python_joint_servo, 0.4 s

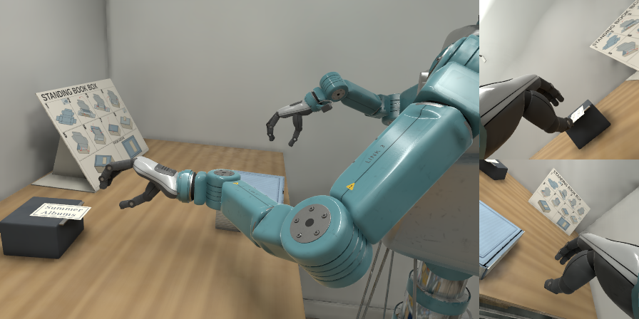R joints 50 43 -53 119 32 -75 45, 504 -158 154, 14 4 -99, 95 26 14, 47, tips 15 16 124, 21 78 126, 4 78 125. L joints 27 41 -40 92 -46 -60 94, 605 397 123, 68 40 -61, -54 -29 -79, 40, tips 15 -19 125, 21 -74 126, 4 -74 126. Torso joints 366. Base. Camera 56 835 439, 49 -81 -32, -84 -54 8
right.servo_j([0.878, 0.759, -0.917, 2.080, 0.562, -1.303, 0.793])
right.gripper.move(0.047)
right.move_thumb(0.015, 0.016, 0.124)
right.move_index(0.021, 0.078, 0.126)
right.move_middle(0.004, 0.078, 0.125)
left.servo_j([0.470, 0.724, -0.701, 1.613, -0.803, -1.050, 1.634])
left.gripper.move(0.040)
left.move_thumb(0.015, -0.019, 0.125)
left.move_index(0.021, -0.074, 0.126)
left.move_middle(0.004, -0.074, 0.126)
torso.move(0.366)
base.move(0.000, 0.000, 0.000)

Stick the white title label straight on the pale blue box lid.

left.servo_j([0.464, 0.702, -0.686, 1.574, -0.859, -1.073, 1.688])
